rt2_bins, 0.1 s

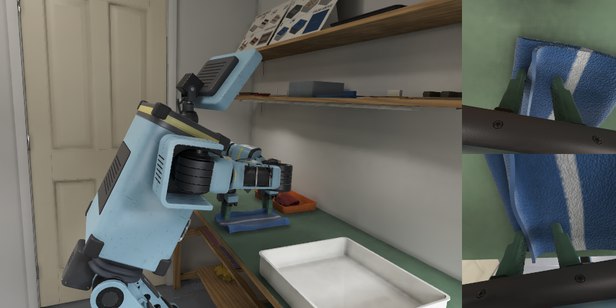R 338 187 836, -2 20 -98, 1 -98 -20, 34. L 552 190 835, 0 -2 -100, 2 -100 2, 34. Base. Camera -183 -1039 1341, 40 90 -17, 92 -40 4

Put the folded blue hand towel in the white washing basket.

0 128 127 131 128 128 128 110 128 128 129 128 128 128 118 128 128 128
